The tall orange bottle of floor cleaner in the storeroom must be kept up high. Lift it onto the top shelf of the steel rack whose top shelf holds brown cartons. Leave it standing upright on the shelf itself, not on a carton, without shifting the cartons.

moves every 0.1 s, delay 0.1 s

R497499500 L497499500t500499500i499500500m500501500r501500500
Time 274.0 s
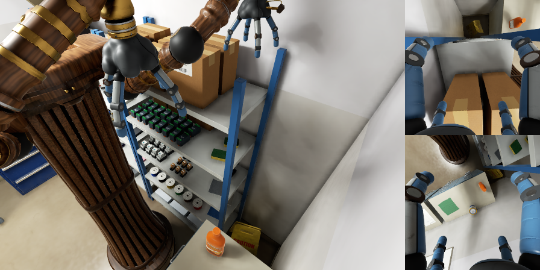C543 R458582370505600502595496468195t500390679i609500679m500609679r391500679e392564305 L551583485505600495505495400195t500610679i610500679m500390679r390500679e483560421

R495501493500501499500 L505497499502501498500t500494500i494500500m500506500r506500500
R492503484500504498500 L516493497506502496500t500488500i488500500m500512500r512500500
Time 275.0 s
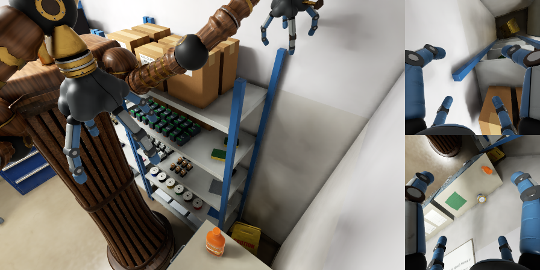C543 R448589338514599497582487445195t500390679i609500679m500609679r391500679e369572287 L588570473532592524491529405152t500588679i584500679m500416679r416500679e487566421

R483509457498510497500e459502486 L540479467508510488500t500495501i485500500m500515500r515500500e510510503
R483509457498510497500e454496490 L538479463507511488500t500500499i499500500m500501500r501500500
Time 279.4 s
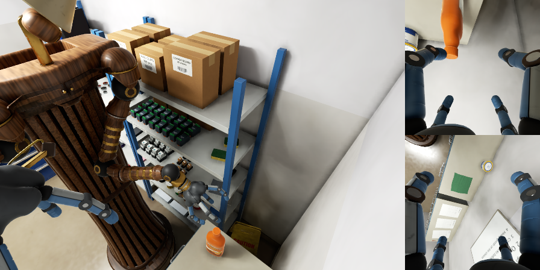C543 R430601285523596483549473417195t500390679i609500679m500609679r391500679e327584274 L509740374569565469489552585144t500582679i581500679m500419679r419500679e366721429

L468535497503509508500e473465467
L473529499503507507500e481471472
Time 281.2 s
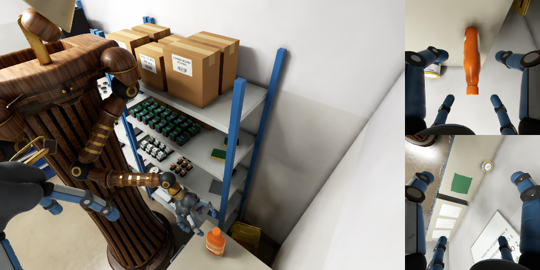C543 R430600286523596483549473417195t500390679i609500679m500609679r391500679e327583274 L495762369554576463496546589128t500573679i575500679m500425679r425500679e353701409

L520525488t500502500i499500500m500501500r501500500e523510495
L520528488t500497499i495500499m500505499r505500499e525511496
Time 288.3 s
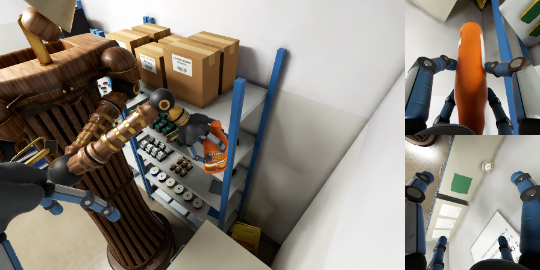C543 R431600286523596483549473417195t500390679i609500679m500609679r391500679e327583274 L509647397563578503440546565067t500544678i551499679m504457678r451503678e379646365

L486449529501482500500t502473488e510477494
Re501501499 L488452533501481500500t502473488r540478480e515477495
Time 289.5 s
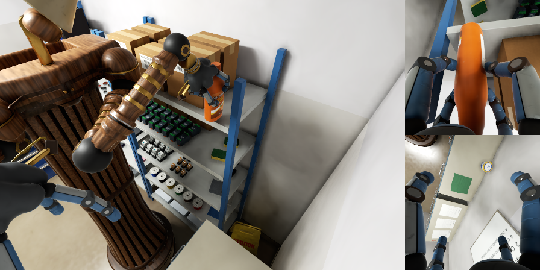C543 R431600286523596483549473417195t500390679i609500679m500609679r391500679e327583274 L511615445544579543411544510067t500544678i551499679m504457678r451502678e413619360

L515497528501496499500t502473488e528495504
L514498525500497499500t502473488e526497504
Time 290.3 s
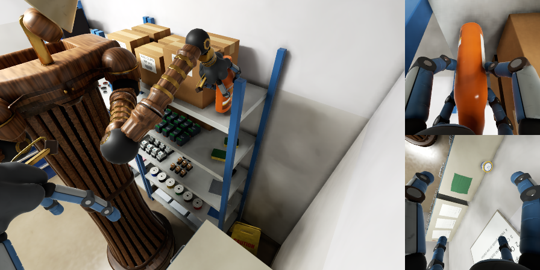C543 R431600286523596483549473417195t500390679i609500679m500609679r391500679e326583274 L523617462540579547410544503067t500544678i551499679m504457678r451502678e434613364

L500506504t503473488e499508498
L499506502t503473488e498509498
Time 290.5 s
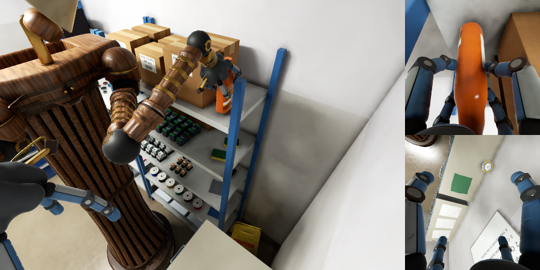C543 R431600286523596483549473417195t500390679i609500679m500609679r391500679e326583274 L524619463540579547410544503067t500544678i551499679m504457678r451502678e435614364

L498506502t503473488e498509498
L498506502t503473488e498509498
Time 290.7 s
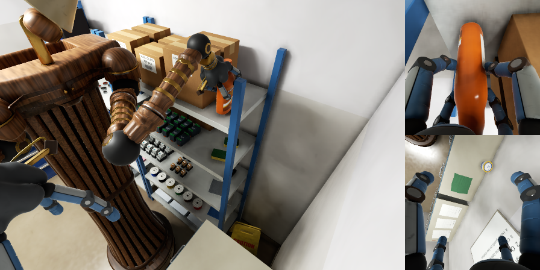C543 R431600286523596483549473417195t500390679i609500679m500609679r391500679e326583274 L524621463541579547410544504067t500544678i551499679m504457678r451502678e435615364

L499504502t503473488e499506499
L499500502500500500500t503473488m476536480e499504499
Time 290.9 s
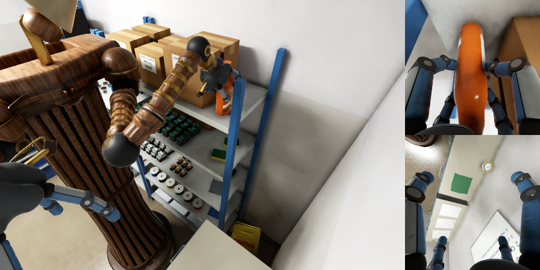C543 R431600286523596483549473417195t500390679i609500679m500609679r391500679e326583274 L523623463541578547410544504068t500544678i551499679m504456678r451502678e434617363

Lt503474488e500502500
Lt503474488
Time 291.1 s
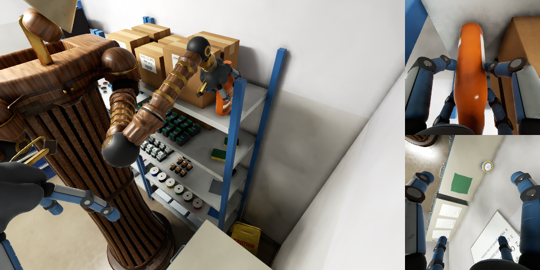C543 R431600286523596483549473417195t500390679i609500679m500609679r391500679e326583274 L523623463541578547410544504068t500544678i551499679m504456678r451502678e434617363

Lt503474488
L500502503t501486495i475512491m491522491r524494492
Lt500500501i499500500m500501500r501500500
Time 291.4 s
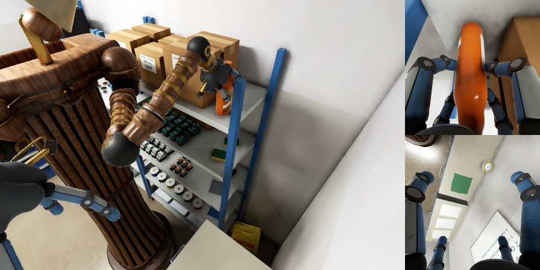C543 R431600286523596483549473417195t500390679i609500679m500609679r391500679e326583274 L523623463541579547410544504068t500544678i551499679m504456678r451502678e434617363

Lt500501500i501500500m500499500r499500500
Lt500502500i501501500m499499500r498499500
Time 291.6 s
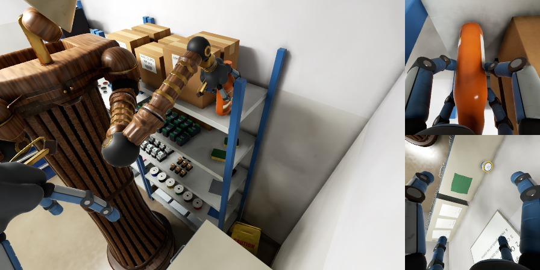C543 R430600286523596483549473417195t500390679i609500679m500609679r391500679e326583274 L523623463541578547410544504069t500544678i552498679m505456678r451503679e434617363

Lt500502500i501502500m499499500r498499500
Lt500503500i502502500m499499500r498499500
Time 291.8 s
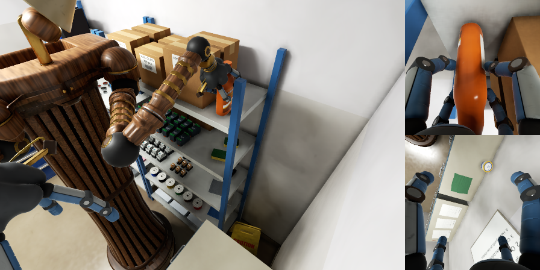C543 R430600286523596483549473417195t500390679i609500679m500609679r391500679e326583274 L523623463541578547410544504072t500546678i553497679m505454678r449503679e434617363

Lt500511500i508502500m497489500r492499500
L499500503t500517500i514502500m496484500r487498500
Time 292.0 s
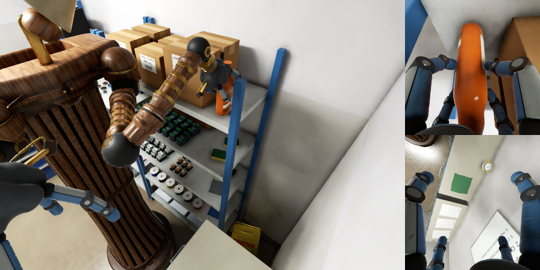C543 R431600286523596483549473417195t500390679i609500679m500609679r391500679e327583274 L524623463541578547410544504074t500547678i554498679m505453678r448502679e434617363

Lt500513501i510501500m497487501r491498500
Lt500506501i503500500r496499500
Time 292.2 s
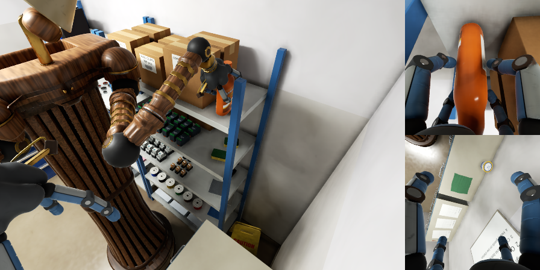C543 R431600286523596483549473417195t500390679i609500679m500609679r391500679e326583274 L524623464541578547410544504091t500556678i560500679m502445679r442501679e434617363

Li497500500m499498500
Lt500499500r501500500
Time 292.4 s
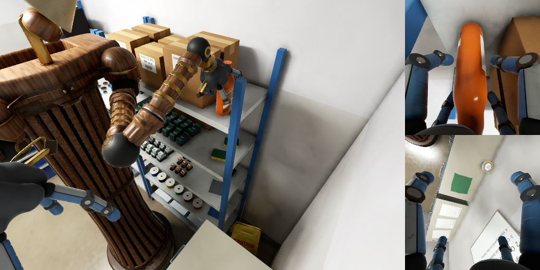C543 R431600286523596483549473417195t500390679i609500679m500609679r391500679e326583274 L523623464541578547410544504104t500563679i565500679m501439679r437500679e434617363

L499497501t500505500i504500500m499493500r494500500
L496492497t500511500i511500500m500488500r489500500
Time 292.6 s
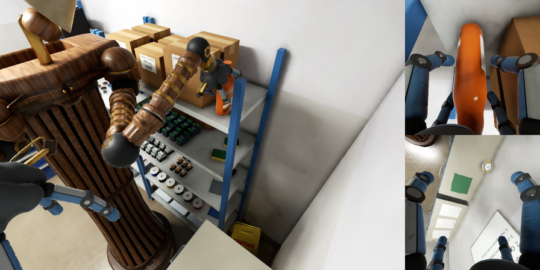C543 R430600286523596483549473417195t500390679i609500679m500609679r391500679e326583274 L523623463541578547410544504104t500562679i562500679m500439679r438500679e434617363

L492485493t500516500i516500500m500483500r484500500
L489479490t500513500i513500500r487500500
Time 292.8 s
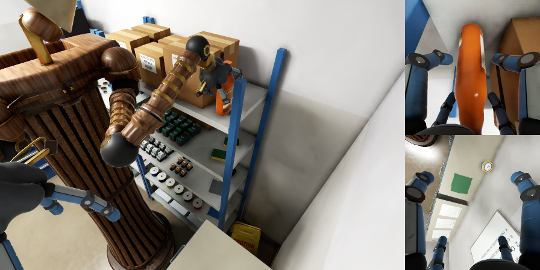C543 R431600286523596483549473417195t500390679i609500679m500609679r391500679e326583274 L522621462541578547410544504119t500570679i569500679m500431679r431500679e433617363

L486474488e487491498
L483469485e484488498
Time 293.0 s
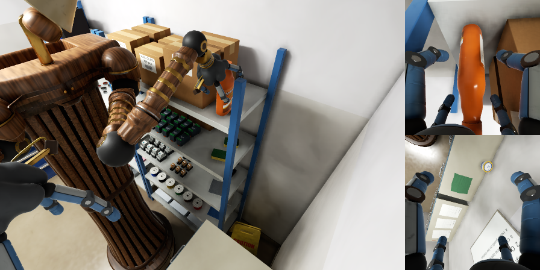C543 R431600286523596483549473417195t500390679i609500679m500609679r391500679e326583274 L520616459541578547410544504137t500579679i578500679m500422679r422500679e431616363

L482466482e484489498
L481464481e485488499
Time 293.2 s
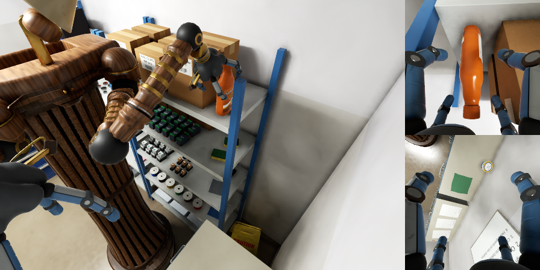C543 R430600286523596483549473417195t500390679i609500679m500609679r391500679e326583274 L516609455541578547411545504139t500580679i579500679m500421679r421500679e427612362

L483465482
L485469484
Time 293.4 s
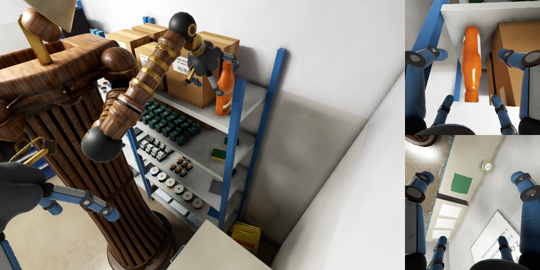C543 R430600286523596483549473417195t500390679i609500679m500609679r391500679e326583274 L511600450541578547411545504139t500580679i579500679m500421679r421500679e423609362

L487474488
L490479491
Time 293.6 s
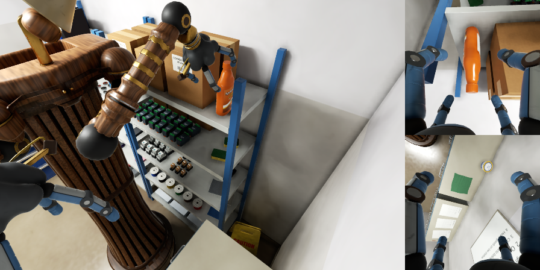C543 R430600286523596483549473417195t500390679i609500679m500609679r391500679e327583274 L508594446541578547411545504139t500580679i579500679m500421679r421500679e421607362

L493486495
L497494499
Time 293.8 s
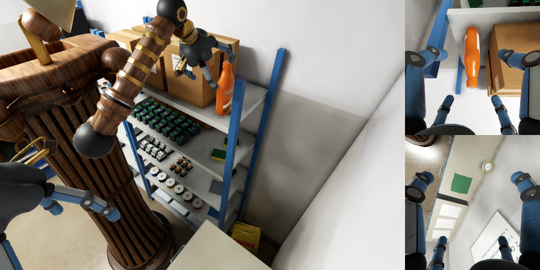C543 R431600286523596483549473417195t500390679i609500679m500609679r391500679e327583274 L506590443541578547411545504139t500580679i579500679m500421679r421500679e419605362

hold
hold
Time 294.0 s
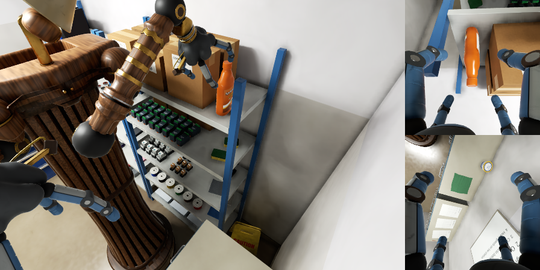C543 R431600286523596483549473417195t500390679i609500679m500609679r391500679e327583274 L506589443541578547410544504139t500580679i579500679m500421679r421500679e419604362

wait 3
L500500504
L500501504
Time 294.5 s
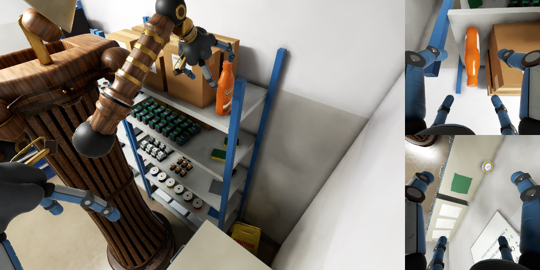C543 R431600286523596483549473417195t500390679i609500679m500609679r391500679e327583274 L506589443541578547410544504139t500580679i579500679m500421679r421500679e419604362

hold
hold
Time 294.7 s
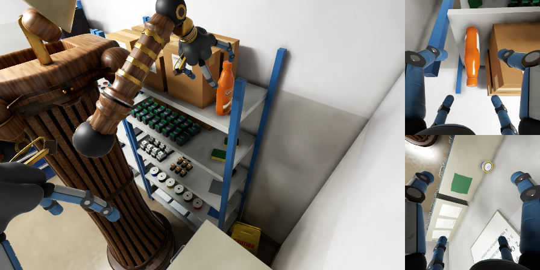C543 R431600286523596483549473417195t500390679i609500679m500609679r391500679e327583274 L506589443541578547410544504139t500580679i579500679m500421679r421500679e419604362

hold
hold
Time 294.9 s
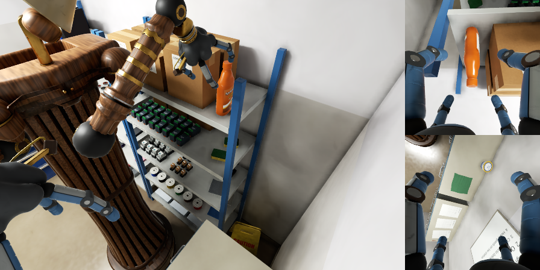C543 R431600286523596483549473417195t500390679i609500679m500609679r391500679e327583274 L506589443541578547410544504139t500580679i579500679m500421679r421500679e419605362

hold
hold
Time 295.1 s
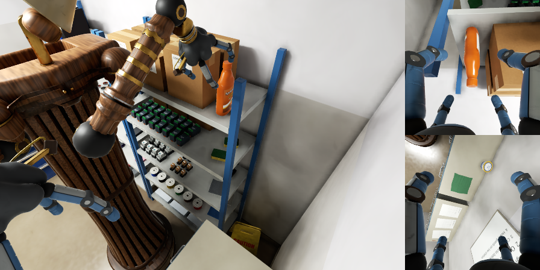C543 R431600286523596483549473417195t500390679i609500679m500609679r391500679e327583274 L506589443541578547410544504139t500580679i579500679m500421679r421500679e419605362

hold
hold
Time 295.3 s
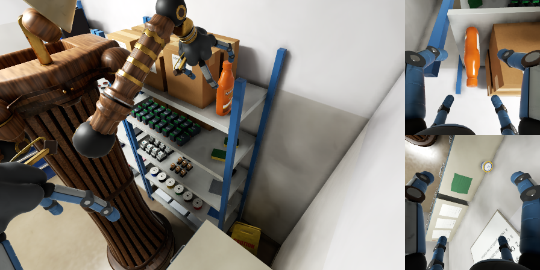C543 R431600286523596483549473417195t500390679i609500679m500609679r391500679e327583274 L506589443541578547410544504139t500580679i579500679m500421679r421500679e419605362

hold
hold
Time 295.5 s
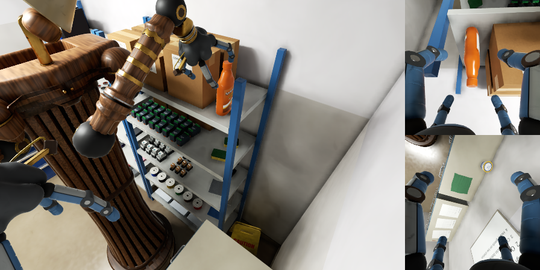C543 R431600286523596483549473417195t500390679i609500679m500609679r391500679e327583274 L506589443541578547410544504139t500580679i579500679m500421679r421500679e419605362

done
